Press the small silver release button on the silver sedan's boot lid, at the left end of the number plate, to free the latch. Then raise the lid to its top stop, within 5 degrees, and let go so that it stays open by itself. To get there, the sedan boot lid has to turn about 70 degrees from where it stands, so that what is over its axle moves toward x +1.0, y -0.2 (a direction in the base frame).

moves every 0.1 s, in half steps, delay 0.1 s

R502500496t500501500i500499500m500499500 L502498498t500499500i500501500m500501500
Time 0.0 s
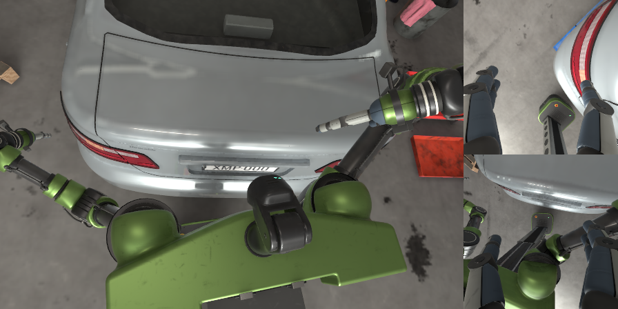C569 R583635319479596517594515531126t500425646i512574647m488574647e640656351 L352782346477596516573506568126t500575645i512426647m488426647e424757288

R508510499502502502500t500509500i500491500m500491500 L512502499500502504500t500491500i500509500m500509500
R515528506503504506500t500512500i500488500m500488500 L530508502499508510500t500488500i500512500m500512500
R529552514504508513500t500511500i500489500m500489500 L554514503498514516500t500489500i500511500m500511500
R540570519506512517500t500510499i500490499m500490499 L576518503497518522500t500489500i500511500m500511500
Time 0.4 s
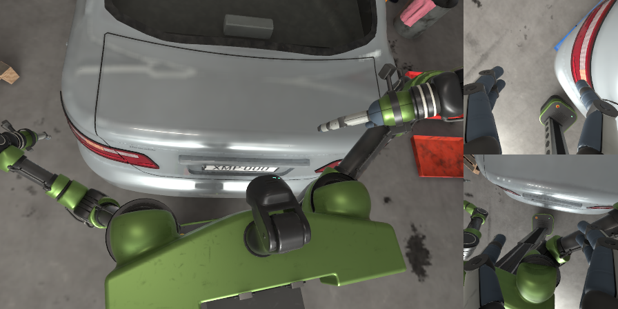C569 R584638321476595519594518529109t500436646i512562647m488562647e645661350 L355784346473595516575510565110t500564646i512438647m488438647e428760287

R552586522508514519500t500511500i500489500m500489500 L592520505497522528500t500489500i500511500m500511500
R555598525509516523500t500511500i500489500m500489500 L606522505496524530500t500489500i500511500m500511500
R557606525511518526500t500512500i500488500m500488500 L612524504496526532500t500489500i500511500m500511500
R557612525513520526500t500511500i500489500m500489500 L617526502496528534500t500489500i500511500m500511500
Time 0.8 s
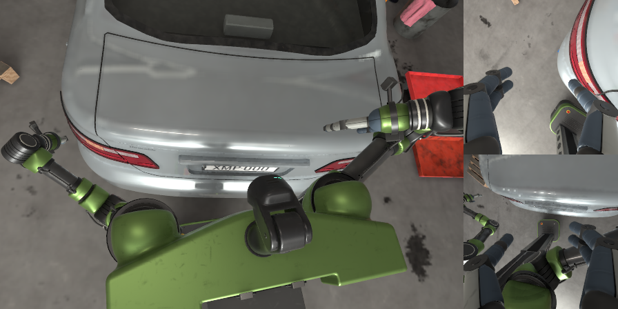C569 R592654326467591526593528522083t500449646i512549647m488549647e659684340 L371787348460590519580524555084t500551646i512450647m488450647e443770283

R556614523513520526500t500511500i500489500m500489500 L621526503496530534500t500489500i500511500m500511500
R556618523513520528500t500505500i500496500m500496500 L623526501494532534500t500496500i500503500m500503500
R554620521513522528500t500517498i500487499m500487499 L625524499494532534500t500484498i500512499m500512499
R554622519513524528500t500504500i500497500m500497500 L625524499494534534500t500497500i500502500m500502500
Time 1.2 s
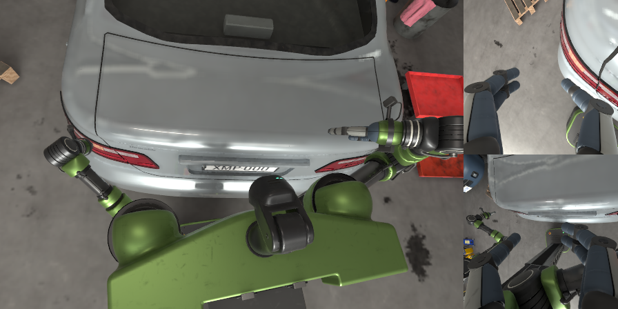C569 R602673330456582537590541514061t500461646i512539647m488539647e663717324 L391791348447581524582542539064t500540646i512460647m488460647e462777275

R552622516513524528500t500516497i500486498m500486498 L625522497494534532500t500484497i500513498m500513498
R549622514515524528500t500495500i500503500m500503500 L624522495494534532500t500504500i500499500m500499500
R545622514515524528500 L622520493494534532500i500498500m500498500
R541622511513526528500t500491501 L620520493496536532500t500508501
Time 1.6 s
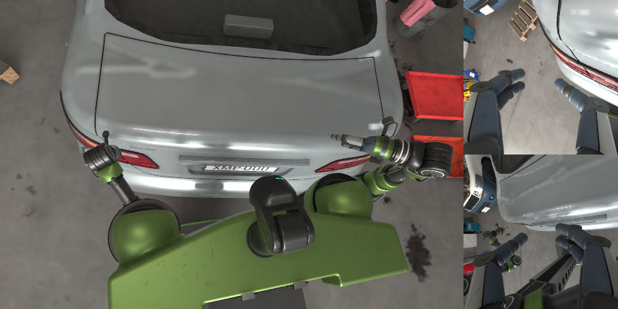C569 R611693334449571549583555506053t500465645i512535646m488535646e650749305 L412795348438571532578558522054t500535645i512465646m488465646e477779261

R537624511513526528500 L618518490496538532500
R535624508513528528500 L616518490496538530500
R532626506513528528500 L612518488496538530500
R528626503513528528500 L611518485496538530500
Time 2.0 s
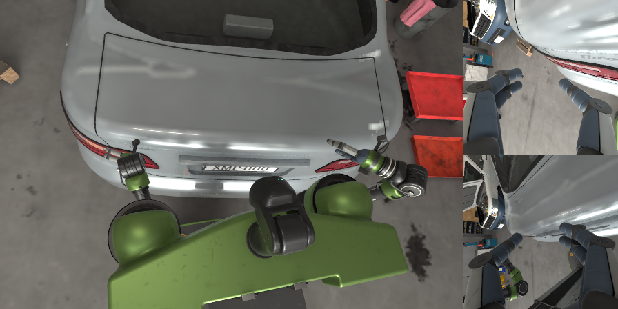C569 R617713337447558562573568499059t500461645i512538646m488538646e623771290 L432798347434561544569572504059t500539645i512462646m488462646e483777244

R526628501513528528500 L609516485496538530500
R524628501513530528500 L607516483497540528500
R522630501513530526500 L605516483499540528500
R518632500513530526500 L601518482499540528500
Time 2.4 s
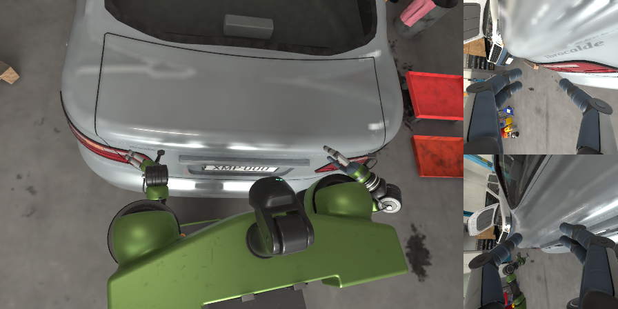C569 R622734337450544575560580494059t500461645i512538646m488538646e595779281 L450800345436550558555583489059t500539645i512462646m488462646e478774230

R516634500513530526500 L601520482499540528500
R514634500511532528500 L599520482499540528500
R512636497511532526500 L597522482501540526500
R510636497513532526500 L595522481501540526500
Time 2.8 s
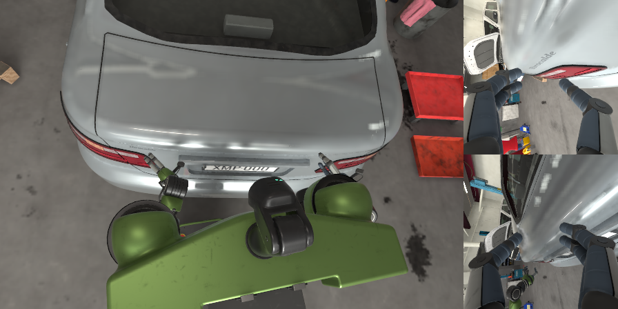C569 R625756338458530586545589491059t500461645i512538646m488538646e574778278 L467803343443541571537590478059t500539645i512462646m488462646e466771225

R508638497513534526500 L595524481501540526500
R506638497513534526500 L595524481501540526500
R504638497511534526500 L595526481503540527500
R502638496511534526500 L595528481503540527500
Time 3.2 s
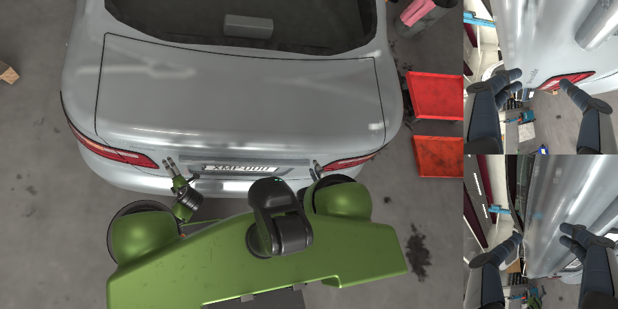C569 R627779338472517594530595491059t500461645i512538646m488538646e562776278 L482807340455532583517595473059t500539645i512462646m488462646e455770228

R500636496511534526500 L594530485505540529500
R500634496513534524500 L594530487505540529500
R498630498511532522500 L594530489505538527500
R498624500511532522500 L592530489505536527500
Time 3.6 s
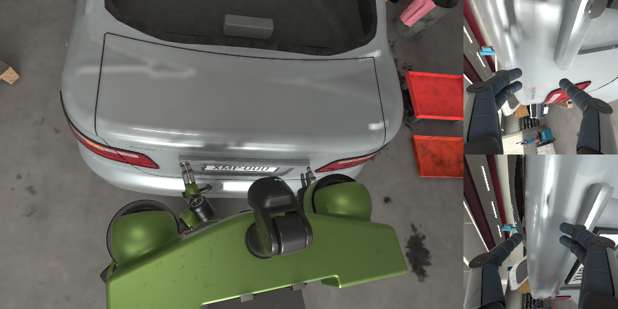C569 R627801337489507599514599495059t500461645i512538646m488538646e560775279 L498812338470524593495596474059t500539645i512462646m488462646e449772238

R498616502509530521500 L588530491507534525500
R497608506508528519500 L584528492507532523500
R497594512506524517500 L573524493506528521500
R496578520504518515500 L561520493504524519500
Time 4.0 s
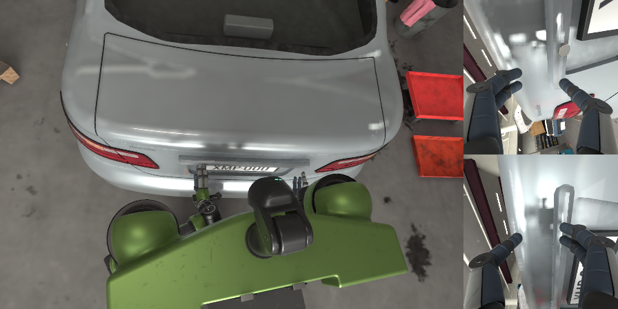C569 R627819338505500600503600500059t500461645i512538646m488538646e564776278 L513816337485517597478595480059t500539645i512462646m488462646e451774246

R496556518503512510500 L543514493503516512500
R497532512 L525508495
L510502497502504502500
hold
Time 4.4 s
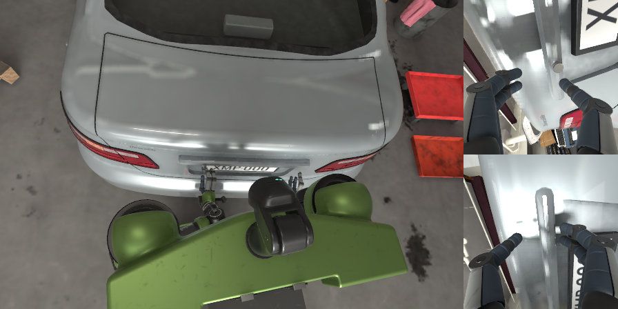C569 R627826341510499600498600501059t500461645i512538646m488538646e568777277 L518818336491515598471594483059t500539645i512462646m488462646e452775249

hold
hold
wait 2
R502498498
hold
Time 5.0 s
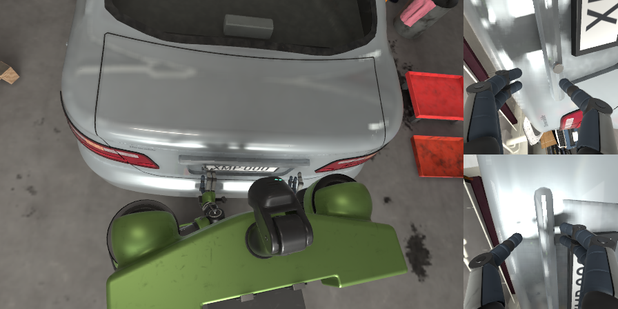C569 R627826341510499599498600501059t500461645i512538646m488538646e568777277 L518818336491515599471594483059t500539645i512462646m488462646e452775249

hold
hold
L504506519
L510510537
R500498500 L510510550
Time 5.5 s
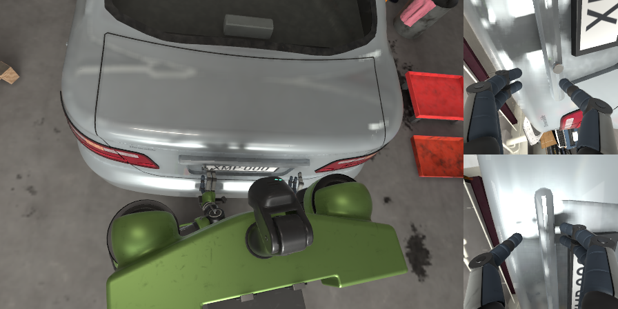C569 R627826341510499599498600501059t500461645i512538646m488538646e568777277 L519819338491515599471594483059t500539645i512462646m488462646e454775249

L506506551
L500502546
L499500542
L497498528
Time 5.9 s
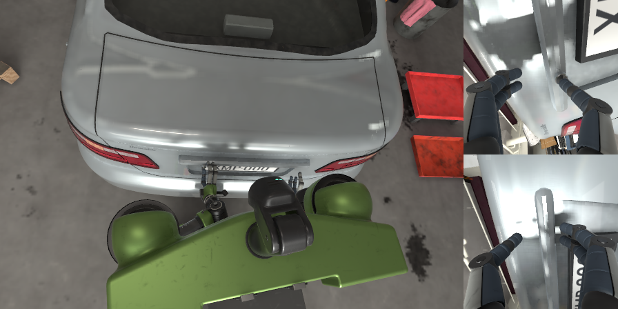C569 R627826341510499600498600501059t500461645i512538646m488538646e567777277 L520820346491515599471594483059t500539645i512462646m488462646e459776249

L498498516
L499498492t500501501
R500502504 L497502471
R504506517 L488518466507510505500
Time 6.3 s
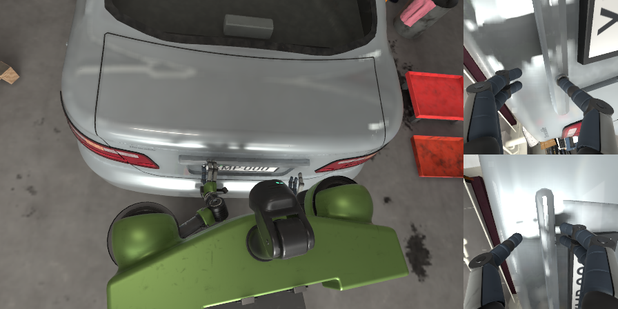C569 R627826340510499599498600501059t500461645i512538646m488538646e568777277 L520820346491516598471594482060t500539645i512462646m488462646e459776248

R509510529 L477534477513520510500
R509508541 L469546492516528514500
R504504547 L469546510516528514500
R500500546 L476534529511522509500
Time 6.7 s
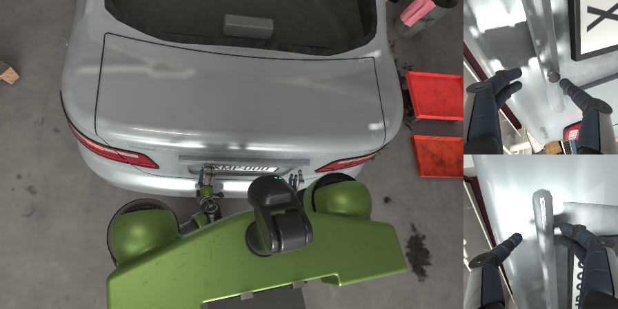C569 R628827346510499600498600501059t500461645i512538646m488538646e571778275 L516825344501509600465593492060t500539646i512462646m488462646e454775245

R499498544 L487518543
R500496536 L494502546
R499494528 L499494540
R500492518
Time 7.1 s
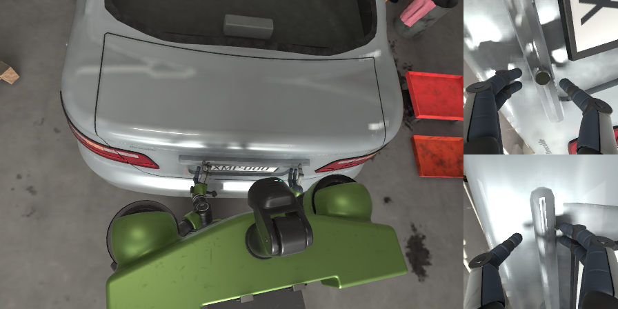C569 R628827353510499600498600501059t500461645i512538646m488538646e574778273 L514828350508505600462592498060t500539646i512462646m488462646e458775242

hold
hold
hold
L498498500
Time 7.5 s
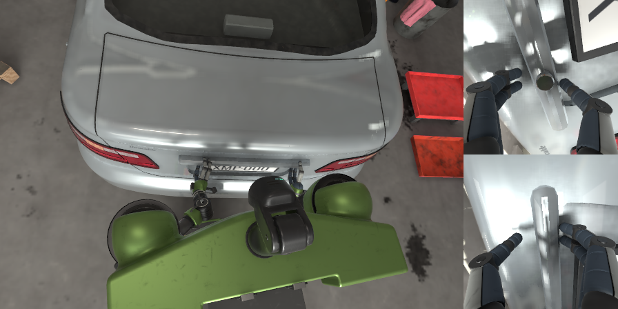C569 R628826354510499599498600501060t500461645i512538646m488539646e574778273 L514827352508506600462592498060t500540646i512462646m488462646e458775242

Rm500499500
hold
Ri500499500
R500492496 L501490494
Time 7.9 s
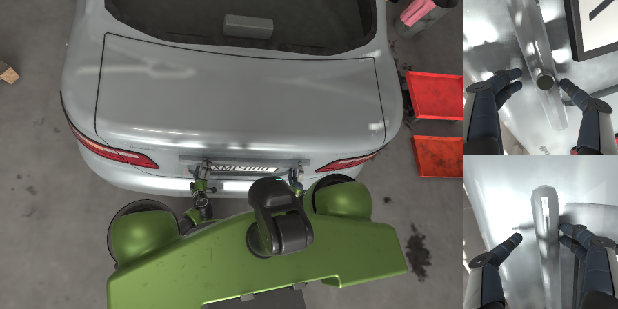C569 R628826354510499600498600501060t500461645i512539646m488539647e574778273 L514827353508506600462592498060t500540646i512462646m488462646e458775242

R499478490m500498500 L501474488
R500466486 L502458484t500499499
R500458484502498500500 L500450484t500496499
R500452482i500493500m500492500 L498446482t500490499
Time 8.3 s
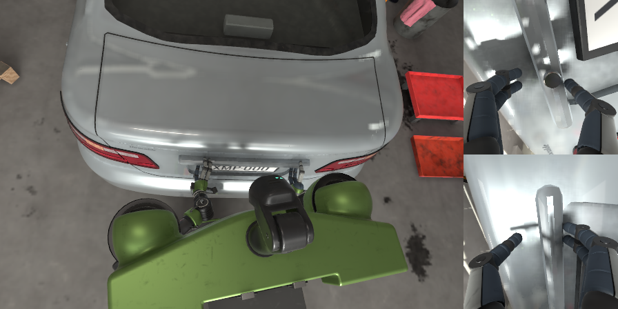C569 R628823354510500600498600500069t500461645i512547647m488548647e570777272 L515823352509506599462592498073t500553645i512462646m488462646e456775241

R500446480502496500500i500488499m500486499 L497442477t500482499
R501442478i500483499m500482499 L495440475t500476499
R501438476504496499500i500478499m500476499 L493438475t500469499
R501436476i500476498m500473498 L493446473t500466498
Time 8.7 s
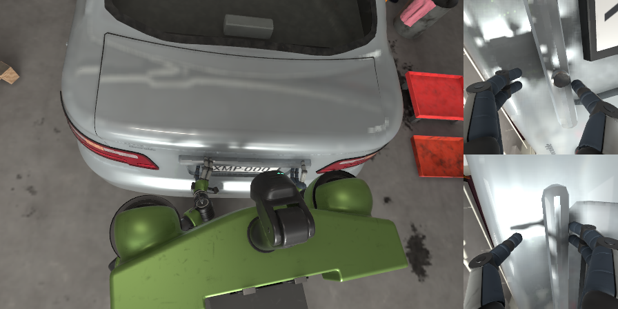C569 R628816352508500600497600500073t500461645i512551646m488552647e564776271 L515816349509506599463593498077t500556644i512462646m488462646e453773240

R500434480504496499500i500474498m500472497 L496460469t500465497
R500430484502496500500i500475498m500473497 L499466456t500468496
R500420482502494500500i500476497m500474496 L502466434501500504500t500473496
R500406480504494500500i500475497m500472496 L509472412499506506500t500478496
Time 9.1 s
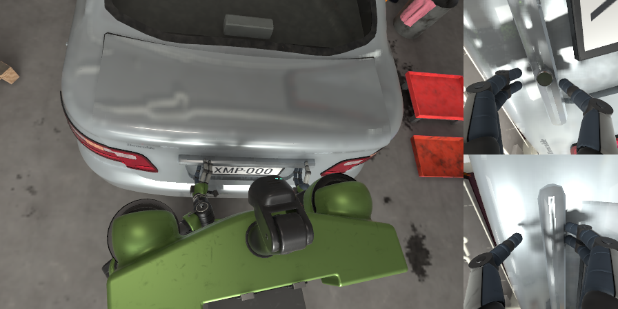C569 R628807349505501600497600500068t500461645i512546646m488547646e558774270 L515811343508506599462592498054t500533644i512462646m488462646e447772240

R501394478504494500500i500473497m500470496 L519492396493516509500t500484497
R500382480506494499500i500468496m500465495 L526522388486528512500t500506502
R500372480506492499500i500462496m500459494 L534546385484536514500t500518504
R500366482506492499500i500459495m500456493 L540562388482540516500t500519503
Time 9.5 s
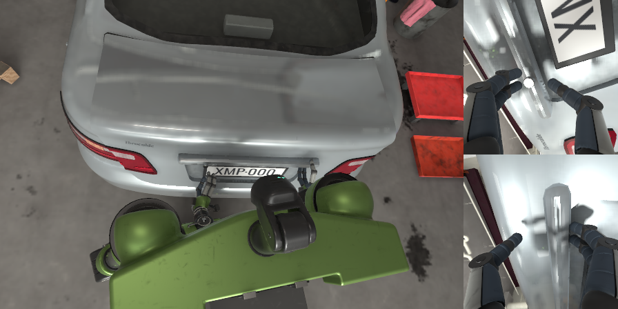C569 R629792346502501600496600499075t500461645i512553646m488554646e551772272 L520812326520512597456590498047t500526644i512462646m488462646e435768248

R501366488506492499500i500457494m500453492 L545576395482542518500
R501366492506492499500i500455493m500451490 L546586407481542520500t500506500
R500364496508492499500i500453492m500449489 L540594418485542522500
R500364500508492499500i500452491m500448488 L532600437491540527500
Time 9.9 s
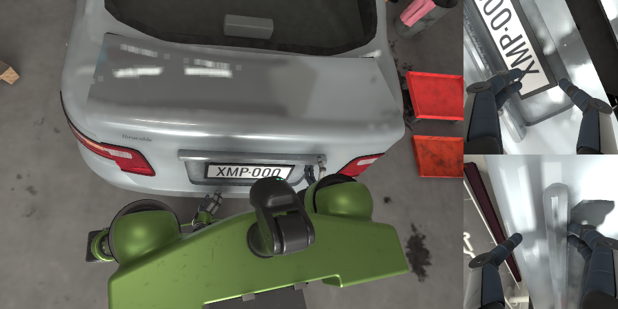C569 R629773343497501600496600498070t500461645i512548646m488549646e547770273 L528825310540524588447585501059t500538645i512462646m488462646e433768260

R500362504508492501500i500452490m500449487 L519600460498536530500
R501364508508492499500 L508584497504532533500
R501364512510492499500 L497554538512526534500
R500372516510494499500i500462490 L489518575518520534500
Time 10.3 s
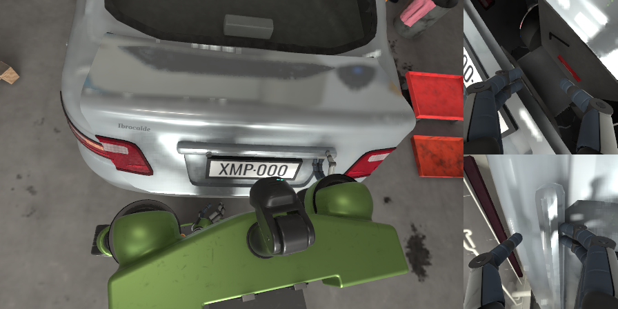C569 R629755344492501600496600499058t500461645i512536646m488537646e547770273 L531839308551531580434574513060t500539645i512462646m488462646e437770260

R500384516508494499500 L484484599522514533500
R500402516i500466491m500463488 L479460606523510529500
R500422514508496501500i500468491m500466488 L479442604521506525500
R501442512i500469491m500467489 L480432578516504518500
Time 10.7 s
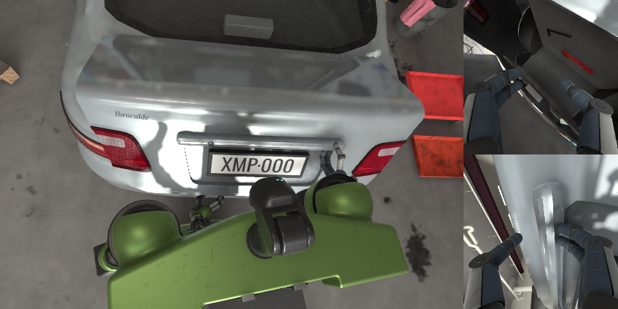C569 R629740346489500599496600499054t500461645i512533646m488533646e551772272 L529835324552531580424559527060t500539645i512462646m488462646e441770246

Ri500470492m500469490 L487428541
R499472506i500471493 L491430507505500505500
R499480506506500499500i500472493m500471491 L495432489
Ri500473493 L498444486
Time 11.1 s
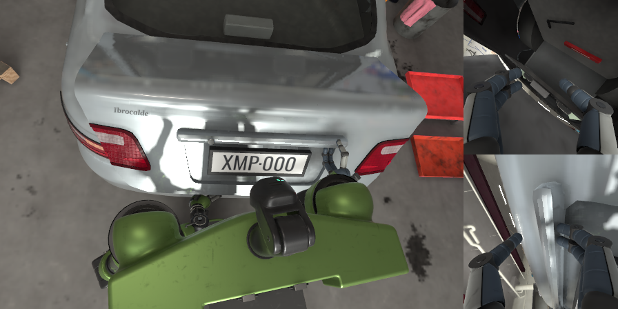C569 R629737346489500599495600500055t500461645i512534646m488533646e552772272 L527824328551530581421554530060t500539645i512462646m488462646e440769242

R499482506i500473494m500472492
Ri500474494 L497484496
Ri500475495m500473493
Rm500474493 L498498500
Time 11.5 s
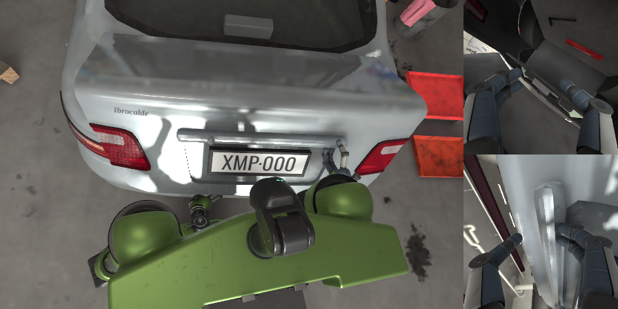C569 R629737346488500599496600500056t500461645i512534646m488534646e552772272 L527820327551530581421554530060t500539645i512462646m488462646e438768242

Ri500475495
R499486506i500476495m500475493 L498498500
R500488500i500476495m500475494 L499482496508498499500
R499488488i500477495m500476494 L499466492514498500500
R500468468 L497450488518496500500
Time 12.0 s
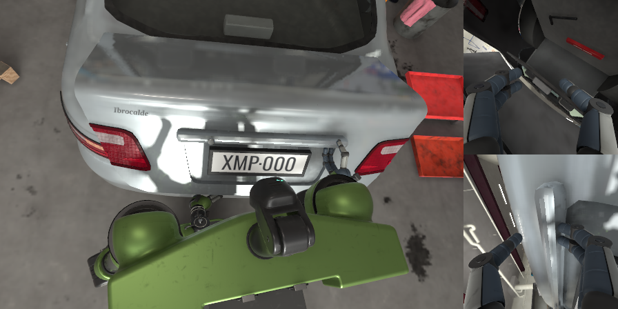C569 R629737345488499599496600500056t500461645i512535647m488534646e552772273 L528817327550527582421553531060t500539645i512462646m488462646e437768244

R501444446i500478495m500477494 L498440486518496500500
R506422436508498499500i500480495m500479495 L500428486522494499500
R510414439510496499500i500485496m500497499 L500412484525494497500m500494500
R515416443514492498500i500513502m500518504 L502394482527494493500m500489500
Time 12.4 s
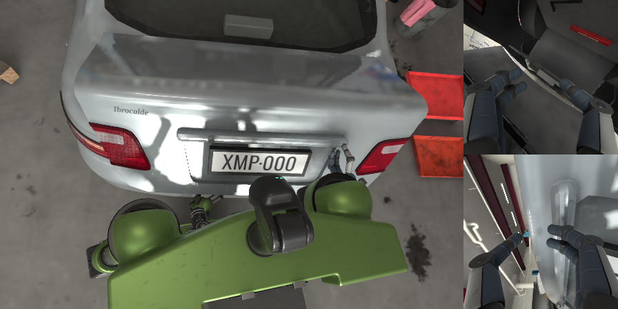C569 R629726337487496599496600503037t500461645i512516642m488515642e554773279 L527809325547516587419546536054t500539645i512462646m488473647e435768249

R518412448516492498500i500520504m500522505 L504384482525494493500m500485499
R522408452521490496500i500519503 L504380482527494493500m500482499
R523406457523490497500m500508501 L504374484529494493500m500480499
R525404459523488497500m500504500 L504376486531492494500m500477499
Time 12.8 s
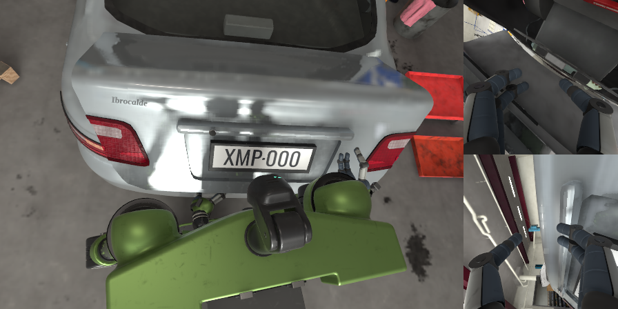C569 R632711330482487597498599513058t500461645i512536646m488536647e566777281 L527792324545499589418540541054t500539645i512462646m488473646e433768255

R525404461525488497500m500502500 L503382490531492494500m500475499
R525404461525488495500 L503386492531492494500m500474498
R523406461525490495500 L503388494531494492500m500474498
R523408461523490497500 L505386495531494492500m500472498
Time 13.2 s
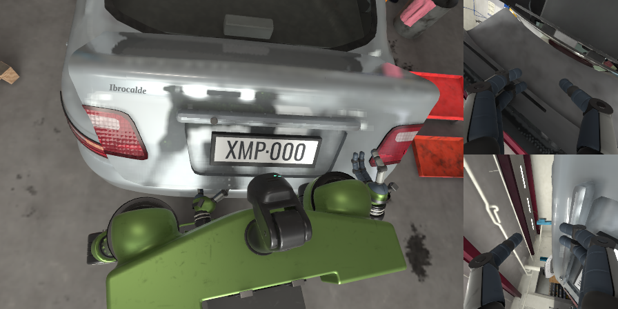C569 R636696325475475594499597525059t500461645i512538646m488538647e582779280 L527775324541481589416531545056t500539645i512462646m488470646e434768256

R521412460523490497500 L504384497533494490500m500472497
R519418460521490496500 L504382499533494490500m500471497
R519424462519492496500 L504382500533496490500m500470497
R517436464516492498500 L506382501533496490500m500469497
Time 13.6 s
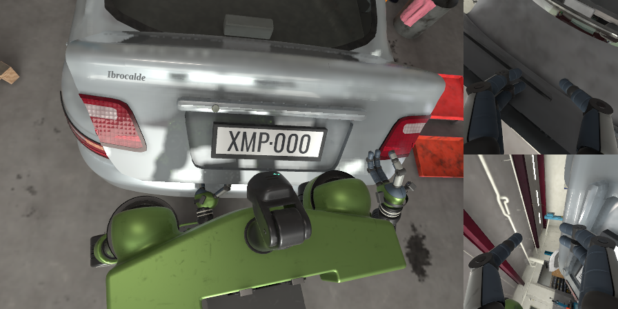C569 R639682320469466589500593536059t500461645i512538646m488538647e596778279 L527758326537462585415524548057t500539645i512462646m488468646e437769253

R514446467514494500500 L506382503533496490500m500468496
R509464475 L505380507533496490500m500467496
L505380509533498490500m500466496
L507384511534498488500m500465496
